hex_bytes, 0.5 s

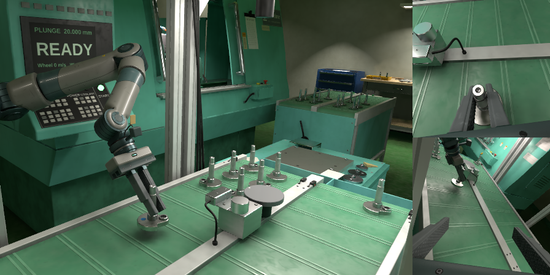R -534 269 544, 89 43 14, 32 -39 -86, 128. L -112 428 794, 53 77 -35, -55 0 -84, 20. Camera 508, 1 28 96, 100 -4 0

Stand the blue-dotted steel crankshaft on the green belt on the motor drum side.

7FE8007FC80080080000069597B7FF7F07FF816FE2
